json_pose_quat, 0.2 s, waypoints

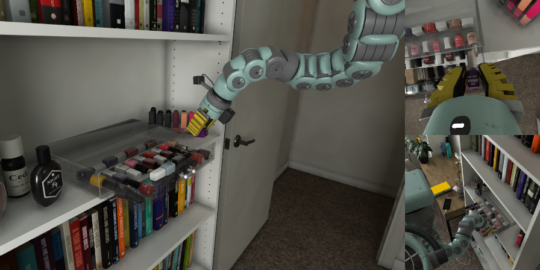R 607 58 99, 52 3 -85, 4 -100 -2, 22. Camera 195 682 348, 51 -79 -34, -83 -55 6
{"arm": {"position": [0.607, 0.058, 0.099], "rotation": [0.013, -0.962, -0.016, -0.271], "gripper": 0.022}}

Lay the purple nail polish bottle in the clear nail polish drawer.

{"arm": {"position": [0.604, 0.076, 0.095], "rotation": [0.011, -0.965, -0.016, -0.261], "gripper": 0.015}}
